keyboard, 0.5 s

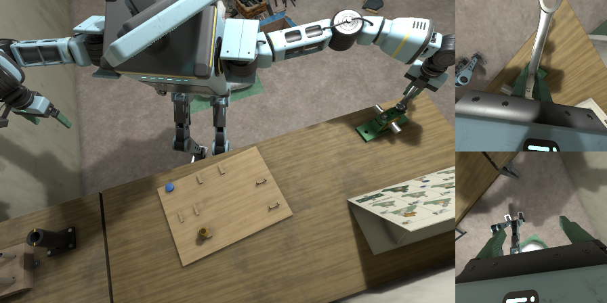R -648 726 461, 0 100 -1, -99 0 16, 110. L 615 866 611, -1 100 -1, 75 0 -67, 18. Base. Camera 973, -7 91 42, 100 8 0

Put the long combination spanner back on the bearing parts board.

L> a3 r1 w2 q3 x10
